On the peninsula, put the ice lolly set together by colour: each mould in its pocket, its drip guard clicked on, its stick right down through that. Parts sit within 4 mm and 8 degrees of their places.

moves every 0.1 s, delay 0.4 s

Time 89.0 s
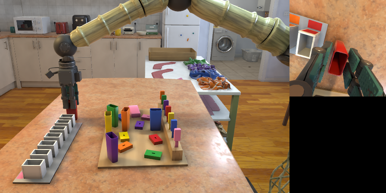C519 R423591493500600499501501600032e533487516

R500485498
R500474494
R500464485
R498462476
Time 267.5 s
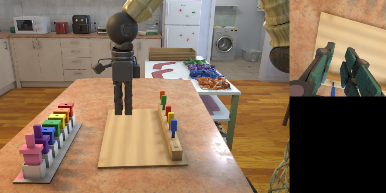C519 R486570428500600500497500600023e568430462

R536506508
R526504505
R513502502
hold
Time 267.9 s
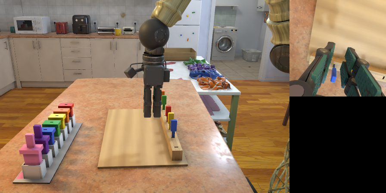C519 R507574433500600500496500600023e578424465

hold
hold
hold
R501510499500499500500
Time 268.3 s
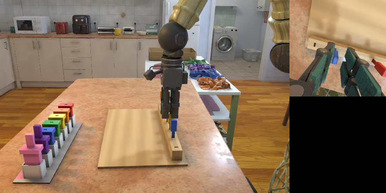C519 R519576436500600500495500600023e583421466

R501520498
R500523498
R500520499
R501511500
